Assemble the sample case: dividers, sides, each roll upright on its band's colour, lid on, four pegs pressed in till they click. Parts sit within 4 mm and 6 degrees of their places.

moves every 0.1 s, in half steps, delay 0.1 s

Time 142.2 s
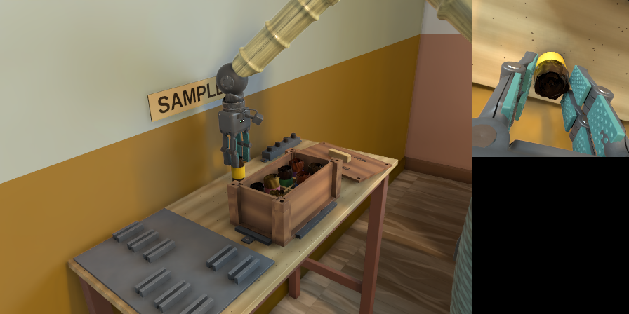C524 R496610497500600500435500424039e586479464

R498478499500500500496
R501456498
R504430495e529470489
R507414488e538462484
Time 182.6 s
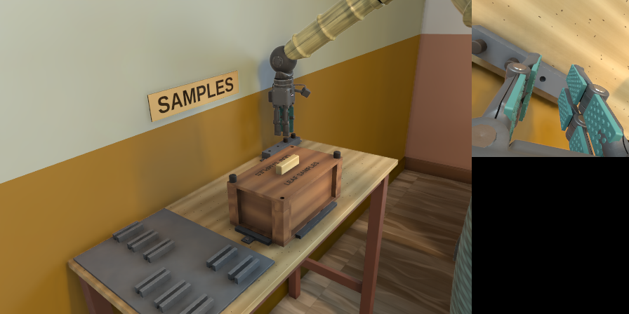C524 R538608551500600499456499410032e621491489

R517506541e505520514
R507502518e501508506
R500498503
hold
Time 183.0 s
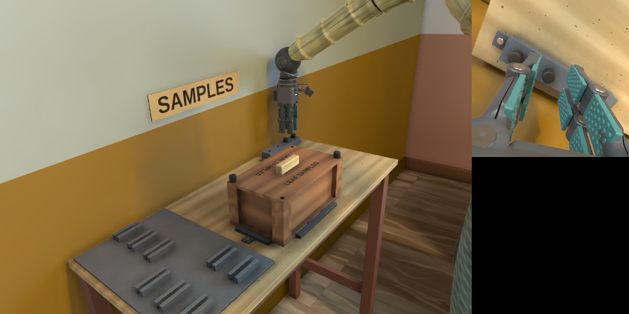C524 R541609559500600499456499410032e621494491

hold
R492518501501502498497
R484536505
R486548505
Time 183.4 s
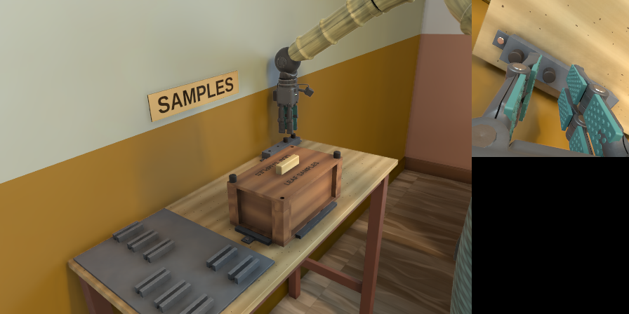C524 R540610559500600500456500410032e620494491

R493542502
R501524498
R500506497
hold
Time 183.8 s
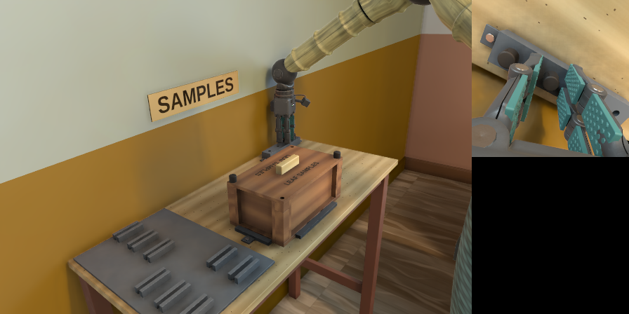C524 R538619560501600500456500410029e616499493

hold
R500500500502500501478
hold
R500498500500500500500
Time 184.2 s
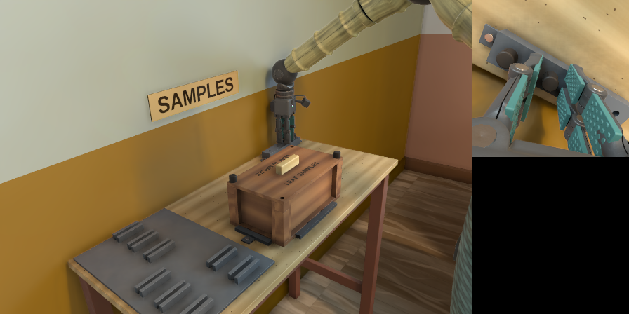C524 R538619560500600500456500410028e616498493

hold
R498496499
R500478497
R500456497
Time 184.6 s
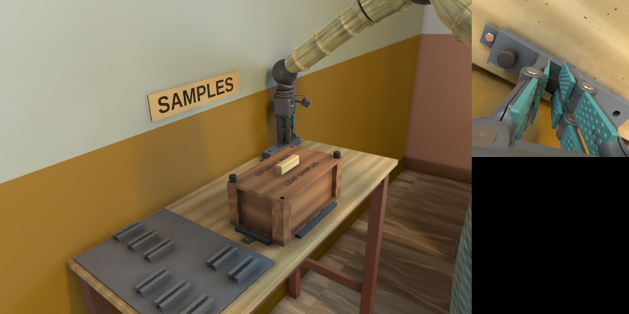C524 R538618560500600500456500410014e617498492

R499434489e518470486
R497426475
R492428448
R486438423
